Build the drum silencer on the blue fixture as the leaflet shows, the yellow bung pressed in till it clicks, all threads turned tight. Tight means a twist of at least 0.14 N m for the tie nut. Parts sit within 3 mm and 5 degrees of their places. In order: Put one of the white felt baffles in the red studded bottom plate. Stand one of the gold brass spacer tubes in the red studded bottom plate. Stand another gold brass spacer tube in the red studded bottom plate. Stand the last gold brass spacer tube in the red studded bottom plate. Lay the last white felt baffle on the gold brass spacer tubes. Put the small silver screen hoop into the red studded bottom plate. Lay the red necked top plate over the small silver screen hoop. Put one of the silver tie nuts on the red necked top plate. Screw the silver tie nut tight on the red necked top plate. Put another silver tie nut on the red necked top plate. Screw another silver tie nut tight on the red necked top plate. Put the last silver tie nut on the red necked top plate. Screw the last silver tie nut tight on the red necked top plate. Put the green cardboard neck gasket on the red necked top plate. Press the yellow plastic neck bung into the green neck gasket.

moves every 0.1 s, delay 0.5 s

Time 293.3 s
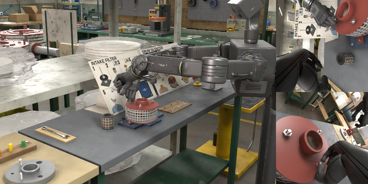C516 R492631659482598504479500402002t515529590i515551591m506537560r492534554l482533548e558583729 L478608609445582482532500405011t515477590i515444592m506463562r492466556l482467550e567567550

R501499499499539503500t501507497i501493497r500501498l500501498
Rm500501499
Rt501506497i500494497m500501499
Ri500495497r499501499l500501499
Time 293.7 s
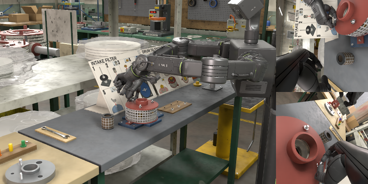C516 R493631659489598515428502431002t515529590i515551591m506537556r492534551l482533546e558574728 L478608609445582482532500405011t515477590i515444592m506463562r492466556l482467550e567567550

Rt501505498i500496498
R501499501t502504498i501497498
Rt500502499i500499499
Rt499500500i500501500r501499501l500499500
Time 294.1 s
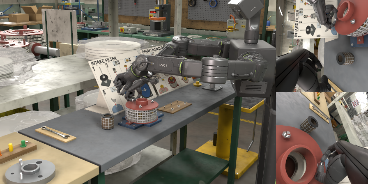C516 R493631659496598518403500475002t514529590i516551591m506537554r492534548l482534544e557572721 L478608609445582482532500405011t515477590i515444592m506463562r492466556l482467550e567567550

Rt500499500
Rt500498500i500502500
Rt500497500i499503500
Rt500498500i500502500
Ri500501500m500500501l500500501
R501499501500499500500t500499500m500499505r500500502l500500503
R501499501500484500500m500499506r499501504l500501504e501499508
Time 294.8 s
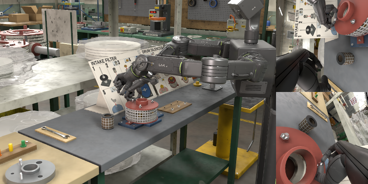C516 R493631659496598518403500477004t514528590i515552591m506538553r492534548l482534543e557572720 L478608609445582482532500405011t515477590i515444592m506463562r492466556l482467550e567567550

R501499501500463500500t501499500i500501500m500499506r499500504l501499504
R501499501500444500500m500500504l500500503
R501499502500434500500m500500503r500500502
R500499502499430501500r500500502l500500501
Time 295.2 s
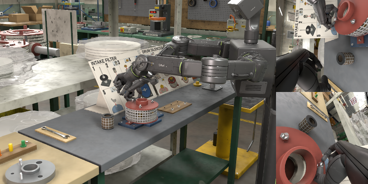C516 R493631659496598518403500477007t514526590i515554591m506537554r492534549l482533543e557572721 L478608609445582482532500405011t515477590i515444592m506463562r492466556l482467550e567567550

R499498501498429501500l501500501
R499498501497440502500t500504500i500496500r500499502l501499502
Rt500506498i500494498r500499500l501500501
R500499500497491501500t500501500i500499500r500500501e500504498
